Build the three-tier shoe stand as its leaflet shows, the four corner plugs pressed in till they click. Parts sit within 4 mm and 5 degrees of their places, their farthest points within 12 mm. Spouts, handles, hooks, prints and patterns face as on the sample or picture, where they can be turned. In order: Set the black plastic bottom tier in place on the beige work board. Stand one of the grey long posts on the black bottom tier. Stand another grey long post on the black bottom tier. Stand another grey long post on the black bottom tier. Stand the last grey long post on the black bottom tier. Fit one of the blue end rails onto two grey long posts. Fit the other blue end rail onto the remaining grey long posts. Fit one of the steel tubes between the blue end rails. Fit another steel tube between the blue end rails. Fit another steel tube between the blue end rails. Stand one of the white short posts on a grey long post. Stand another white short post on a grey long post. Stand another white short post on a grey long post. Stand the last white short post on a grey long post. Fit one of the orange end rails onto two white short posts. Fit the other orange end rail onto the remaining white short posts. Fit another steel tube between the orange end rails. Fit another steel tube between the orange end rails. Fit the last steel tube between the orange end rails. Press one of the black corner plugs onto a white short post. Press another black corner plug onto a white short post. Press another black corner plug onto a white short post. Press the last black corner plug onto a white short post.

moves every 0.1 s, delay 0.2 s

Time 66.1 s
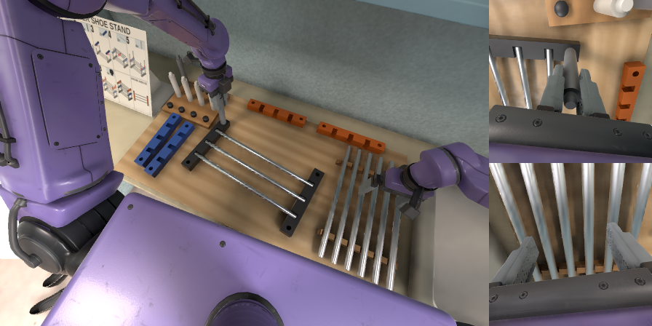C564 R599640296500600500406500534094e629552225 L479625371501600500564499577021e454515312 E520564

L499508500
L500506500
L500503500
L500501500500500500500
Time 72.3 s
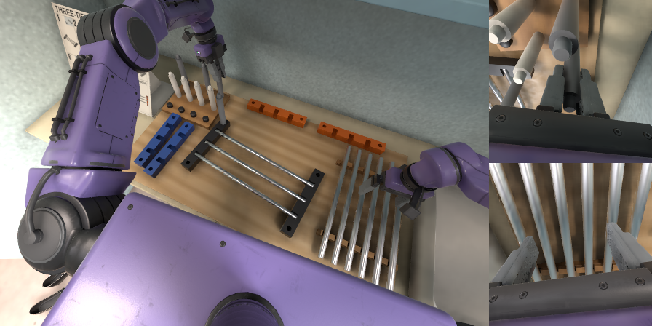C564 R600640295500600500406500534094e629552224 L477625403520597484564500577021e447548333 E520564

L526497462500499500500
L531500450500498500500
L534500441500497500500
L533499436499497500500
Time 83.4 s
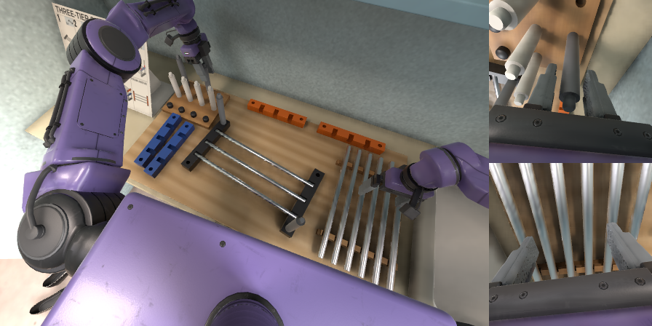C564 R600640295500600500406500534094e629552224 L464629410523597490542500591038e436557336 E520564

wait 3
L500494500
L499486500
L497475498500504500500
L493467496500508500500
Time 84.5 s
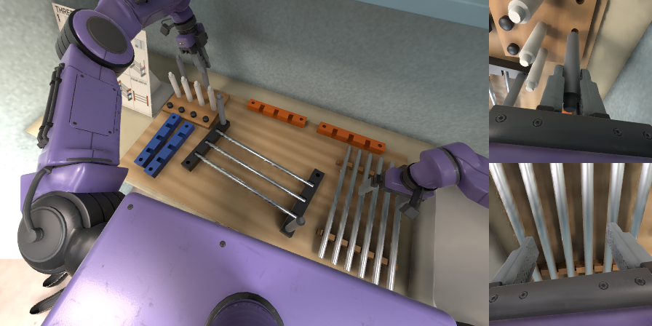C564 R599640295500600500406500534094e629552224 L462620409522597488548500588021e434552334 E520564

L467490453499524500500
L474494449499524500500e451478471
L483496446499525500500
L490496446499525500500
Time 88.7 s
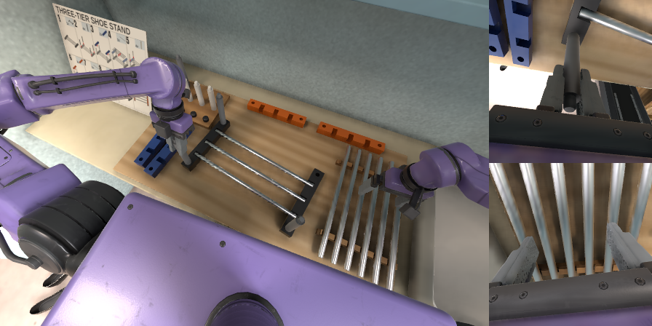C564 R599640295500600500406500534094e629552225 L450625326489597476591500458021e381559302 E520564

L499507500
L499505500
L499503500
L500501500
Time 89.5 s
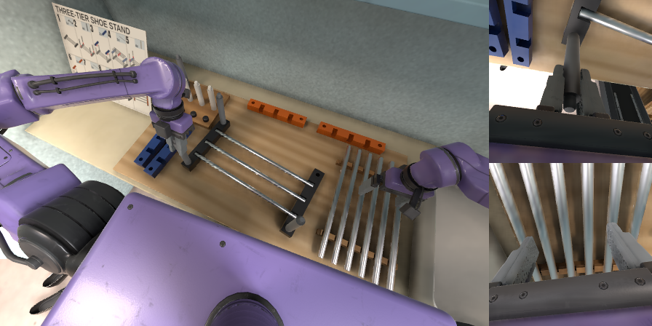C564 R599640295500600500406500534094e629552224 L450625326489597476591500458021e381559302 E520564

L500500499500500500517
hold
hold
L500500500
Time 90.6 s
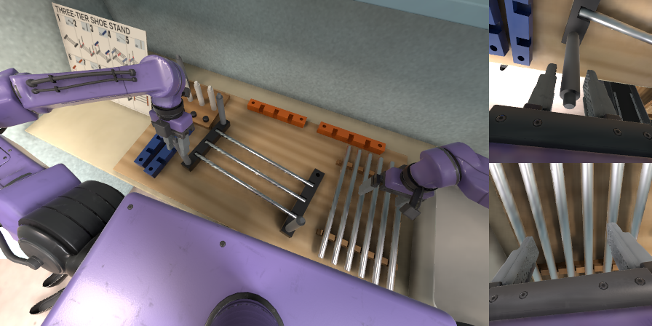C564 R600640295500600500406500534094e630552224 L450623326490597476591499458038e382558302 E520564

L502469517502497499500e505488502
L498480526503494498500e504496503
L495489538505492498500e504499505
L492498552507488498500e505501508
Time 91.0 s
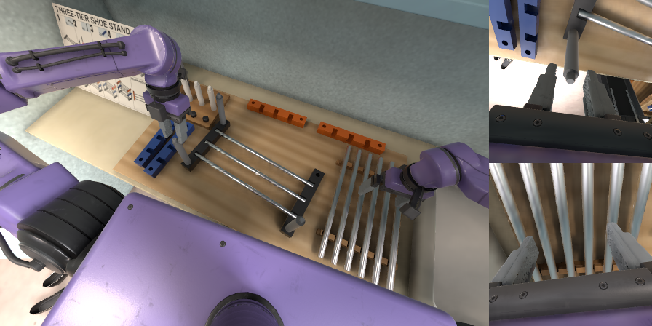C564 R599640295500600500406500534094e629552224 L451611330491597477591499459038e383553302 E520564

L490504562509486497500e506497508
L489508567511483497500e508496510
L488509570512482497500e511491511
L488509571513482498500e514490514
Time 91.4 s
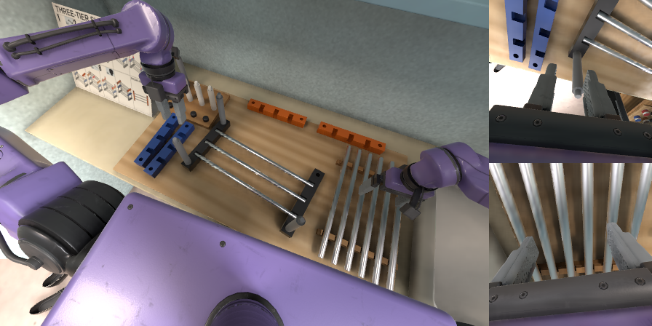C564 R600640295500600500406500534094e629552224 L449609345495598483595499470038e385552304 E520564

L487508572514482499500e516491516
L488507572514481500500
L488505572514481500500
L489502572514481501500
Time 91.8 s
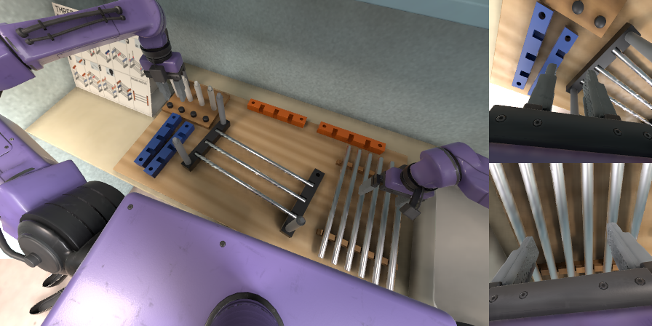C564 R600640295500600500406500534094e629552224 L445612371500600497600499493038e391548310 E520564

L489500572514482501500
L489499572513483502500
L489499571512484502500
L491500566511485502500
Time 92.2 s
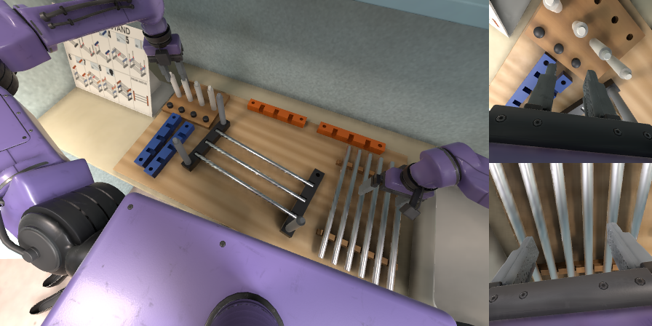C564 R600640295500600500406500534094e629552224 L441613395499599511599500514038e401546318 E520564

L492503558509487502500e537511525
L494507543507491502500
L495511529505494502500
L497509516
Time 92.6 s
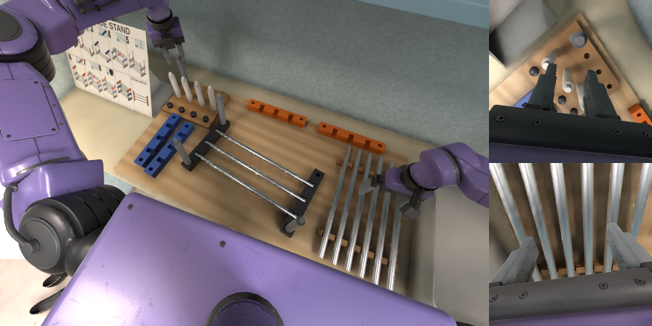C564 R599640295500600500406500534094e629552224 L438613416494598521595500531038e413548327 E520564

L498505507503498501500
hold
hold
L500500500500500500500
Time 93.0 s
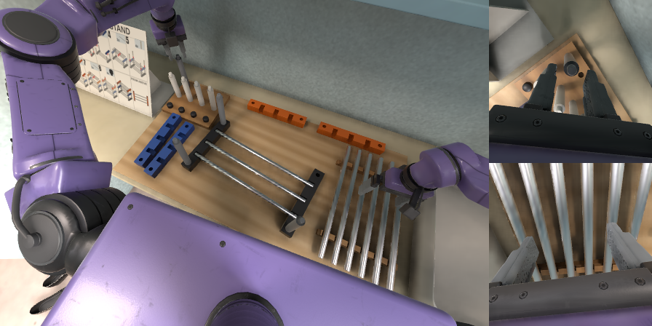C564 R600640295500600500406500534094e629552224 L437616421492597524594500534038e416550329 E520564

L500500500
hold
hold
L499508501
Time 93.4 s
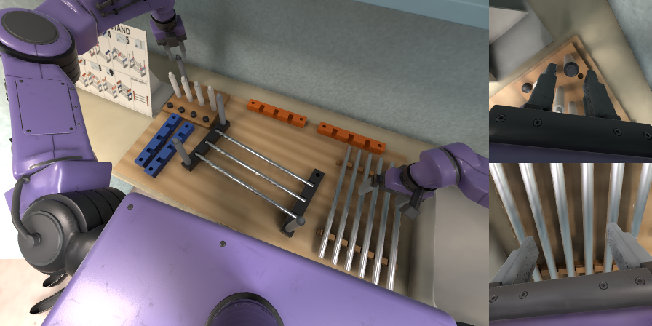C564 R600640295500600500406500534094e629552224 L437616421491597524594500535038e416550329 E520564

L499517503
L498528506
L497533508
L497531508
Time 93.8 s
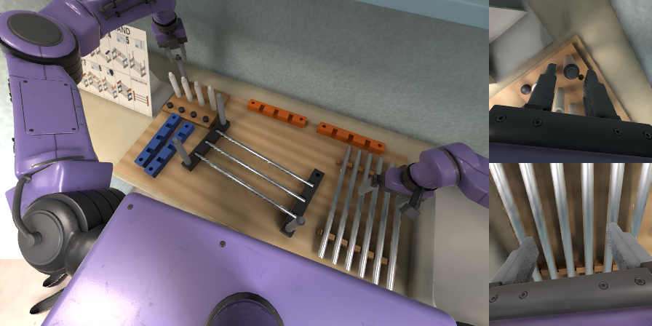C564 R600640295500600500406500534094e629552224 L437620422491597524594500535038e417552330 E520564

L498523506
L499513503
hold
hold
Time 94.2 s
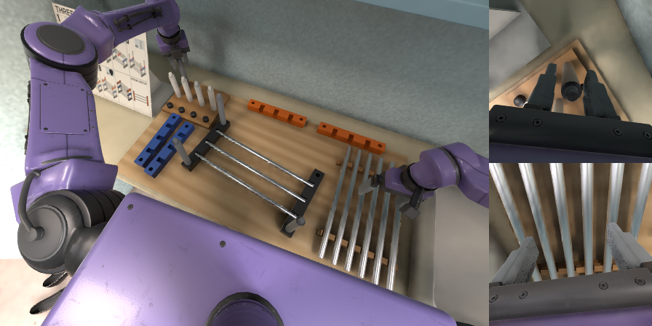C564 R600640295500600500406500534094e629552224 L436629424491597524594500535038e420556332 E520564

L500500500500500500462
hold
hold
L500500500
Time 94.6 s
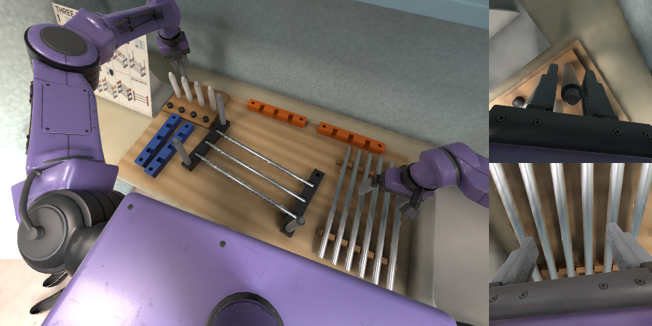C564 R600640295500600500406500534094e629552224 L436630424491597524594500535021e420557332 E520564

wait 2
L500493500
L501486500
L503479499500501500500
L508477496500502500500
L519478490500504500500
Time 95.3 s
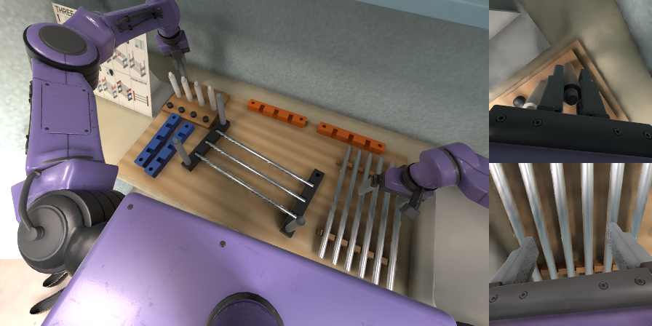C564 R600640295500600500406500534094e630552224 L436628424491597524594500535021e420556332 E520564

L532481483500506500500
L545485474500508500500e494483493
L555489468500510500500e496483493
L561492463500512500500e498485494
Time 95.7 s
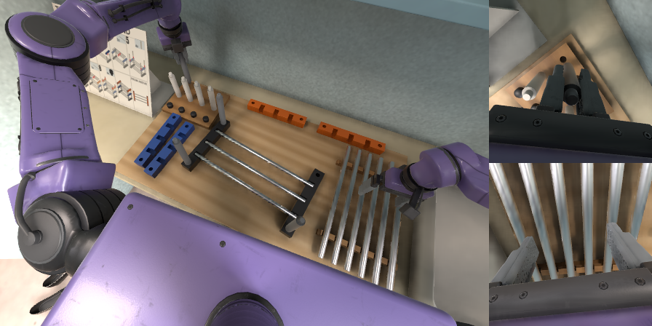C564 R600640295500600500406500534094e630552224 L443620421492597525595500530021e419549330 E520564

L563494461500514500500
L562496459499514500500
L561498457499514500500
L560499456499515500500
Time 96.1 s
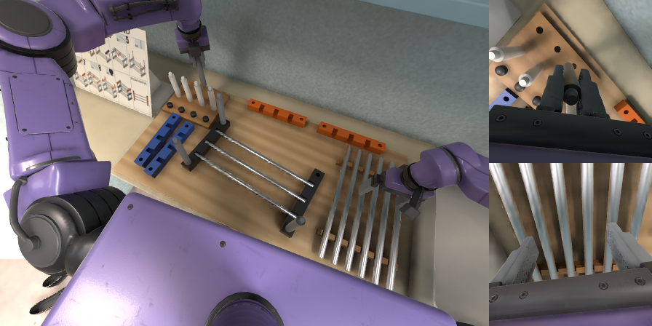C564 R600640295500600500406500534094e629552224 L463617409496596526599500516021e419544328 E520564

L560499455499515500500e513489499
L559499454499515500500e514490500
L558499453499515499500
L557499452500515499500
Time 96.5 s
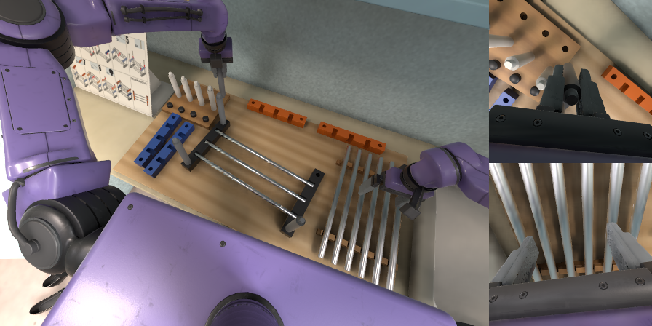C564 R600640295500600500406500534094e629552224 L483617395500597526600501500021e423539328 E520564

L556499451500515499500
L555499449500515500500e525491500
L555499448499515500500
L554499448499515500500
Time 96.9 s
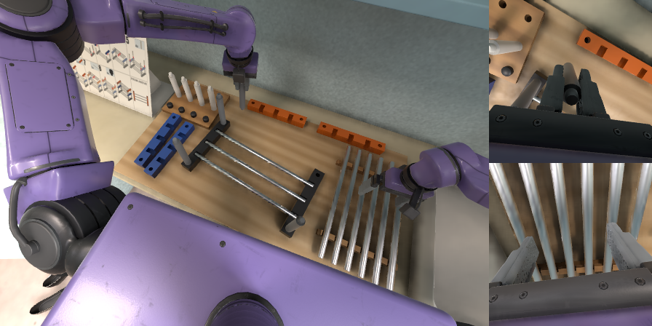C564 R600640295500600500406500534094e629552224 L500617381504597526599500485021e428537327 E520564

L553499448499514500500
L552498447500514500500e534492498
L551498447500513500500e536494497
L551498446500513499500e537496496
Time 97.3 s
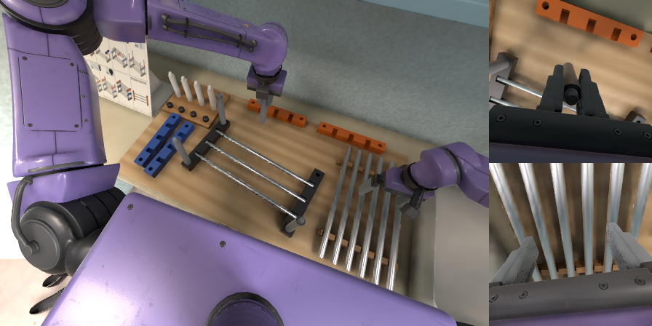C564 R599640295500600500406500534094e629552224 L520616362508597524594500466021e441532327 E520564

L550499446500513499500
L550499445499513499500
L550499445499512500500
L550500445499512500500e546502488
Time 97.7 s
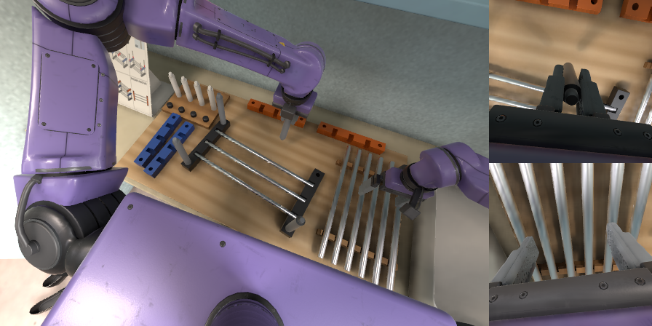C564 R599640295500600500406500534094e629552224 L537616344512597523588500453021e454531325 E520564

L549503447500511500500e545505487
L543507453500510500500
L534510463500507499500
L523512475500505499500
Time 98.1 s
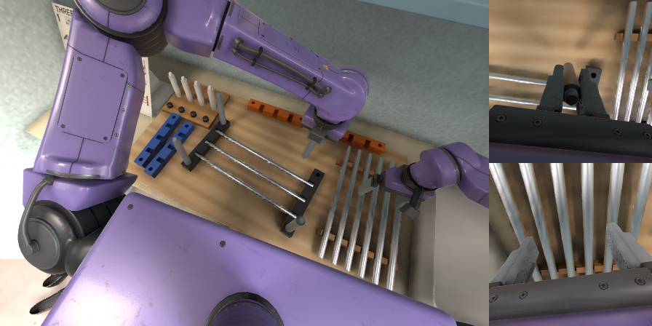C564 R599640295500600500406500534094e629552224 L551616328514597521582501442021e466531322 E520564

L513514486500503499500
L506510494
hold
L500501500500501500500
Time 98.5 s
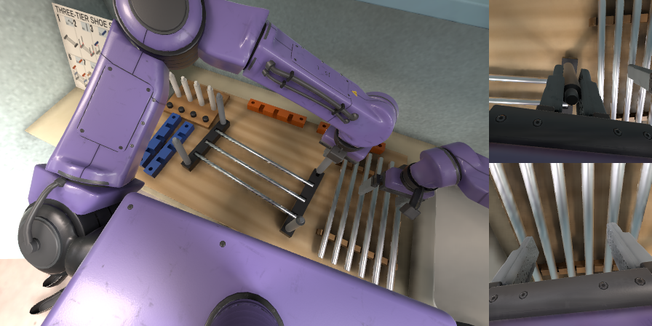C564 R599640295500600500406500534094e629552224 L561619318516597520577500437021e476534319 E520564

hold
hold
hold
L499501500
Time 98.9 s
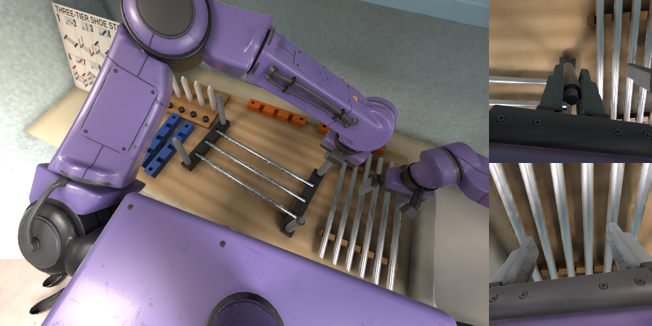C564 R599640295500600500406500534094e629552224 L561621317516597519577500436021e476534319 E520564

L498502499
L498504499
L499505499
L499506500
L500507500499500501500
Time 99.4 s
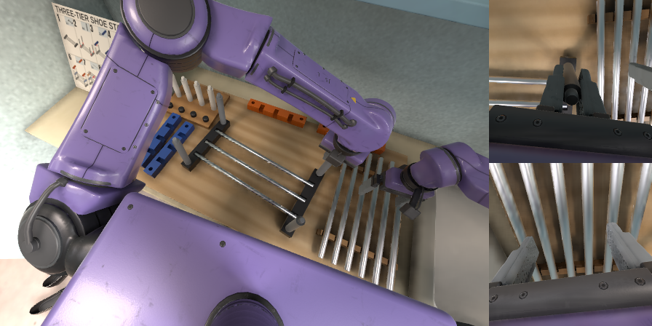C564 R599640295500600500406500534094e629552224 L561622317516597519577500436021e476535319 E520564

L500507500
L500509500
L499510500
L499511500
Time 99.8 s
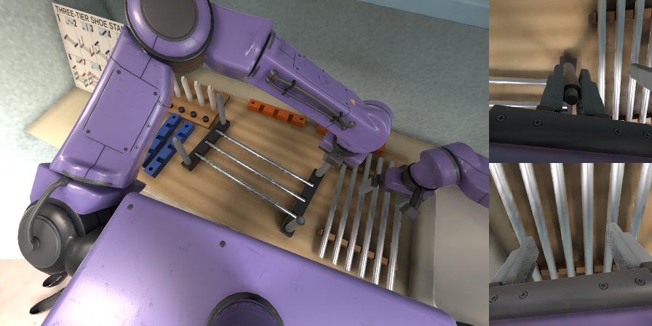C564 R600640295500600500406500534094e630552224 L561623317516597519577500436021e477535319 E520564

L499511500
L499513500
L499513500
L499514500
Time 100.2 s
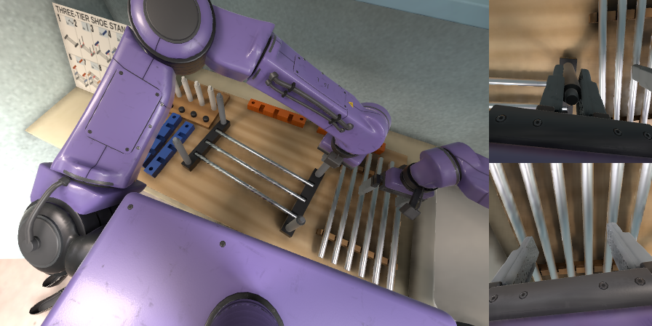C564 R600640295500600500406500534094e630552224 L561625318516597519577500436021e478536319 E520564

L499512500
L499510500
L500508500
L500506500499500501500
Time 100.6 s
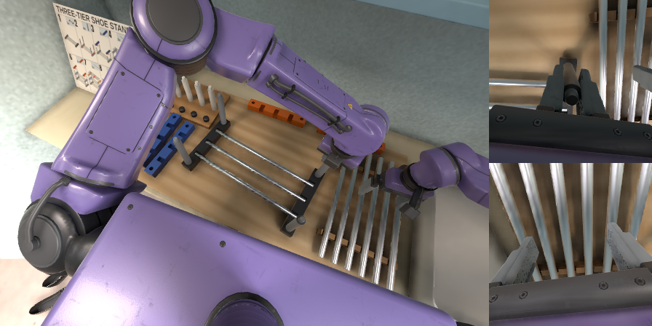C564 R600640296500600500406500534094e630552225 L562625318516597520577500436021e478536320 E520564

L500503500
L500501500
L500500500
L499500500500500500500
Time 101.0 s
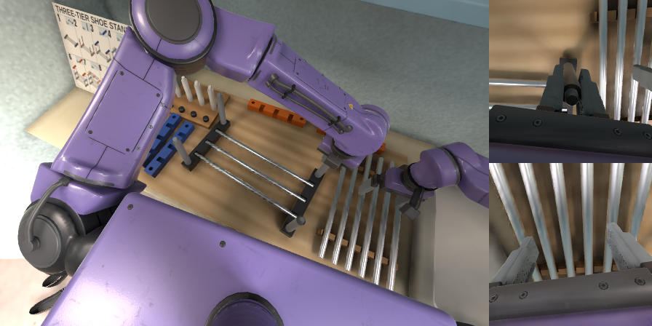C564 R600640295500600500406500534094e630552224 L561625317516597520577500436021e478536319 E520564

Le499503503
hold
hold
hold
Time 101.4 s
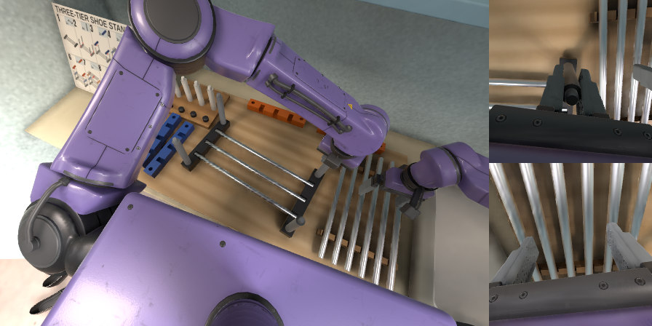C564 R599640295500600500406500534094e629552224 L561625317516597520577500436021e477536319 E520564

L500500500500500500517
hold
hold
hold
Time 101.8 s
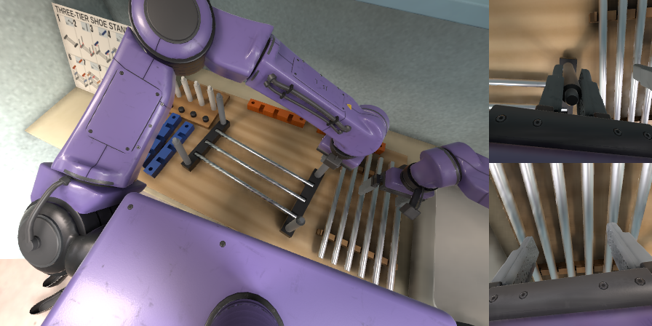C564 R599640295500600500406500534094e629552224 L561625317516597520577500436038e477537320 E520564

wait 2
L498492498
L497483497
L495469494
L493461492
L489462493499500501500
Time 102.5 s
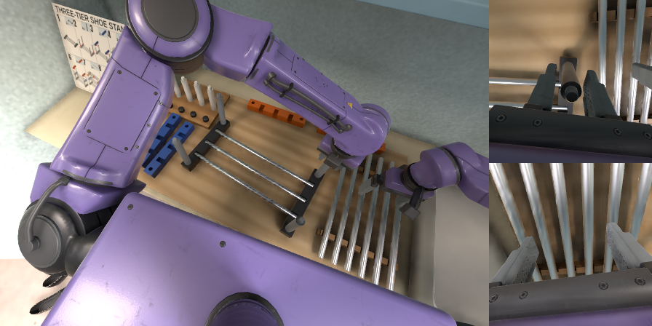C564 R599640295500600500406500534094e629552224 L561623317516597520577500436038e476535319 E520564

L485468495
L475478501498499501500
L463486506498499502511e465489507
L449493511498499502500e453493512
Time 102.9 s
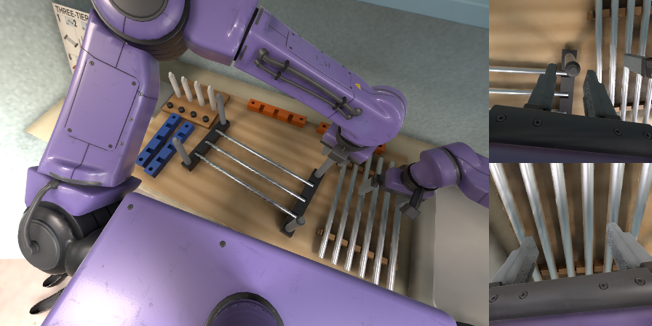C564 R599640295500600500406500534094e629552224 L557610314516597519577500436038e469527318 E520564

L439499514497499503500
L433503517497499503500
L431506518496499504500
L431509519496499504500
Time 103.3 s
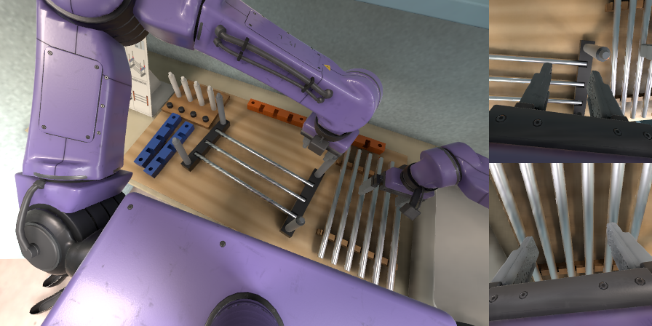C564 R599640295500600500406500534094e629552224 L543608317514597517577500437049e457525320 E520564

L431510519495499504500e436513505
L431511519495499504500e435517502
L431512519495499504500e435520497
L431512519496498504500e436522492
